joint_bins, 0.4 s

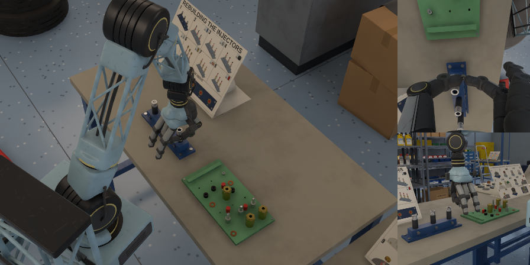R joints 14 21 23 132 -17 30 -132, 518 49 105, -2 -1 -100, -90 44 1, 4, tips 0 -16 158, 30 96 176, 0 11 160, -30 95 176. Torso joints 524. Camera -392 -682 1434, 54 39 -74, 58 -81 0

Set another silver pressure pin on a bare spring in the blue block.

97 135 128 97 132 150 151 0 128 128 128 128 128 128 128 128 128 128 128 128 128
